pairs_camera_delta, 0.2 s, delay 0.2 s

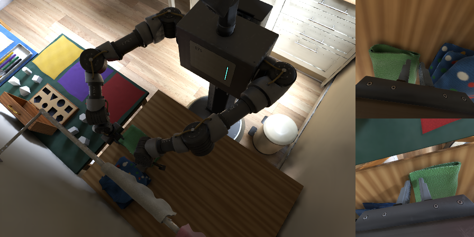R -323 122 1200, 18 46 87, 61 -75 27, 22. L -154 237 1138, -5 31 95, -61 74 -27, 22. Base. Camera 1949, -8 -37 -93

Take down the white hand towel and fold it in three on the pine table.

R: position x=-9 y=+0 z=-23 rotation rx=-6.7 ry=-4.3 rz=+2.3 grip=-1 | L: position x=-8 y=+0 z=-23 rotation rx=-6.6 ry=-4.6 rz=+2.4 | base forward=+0 left=+0 turn_left=+0.0
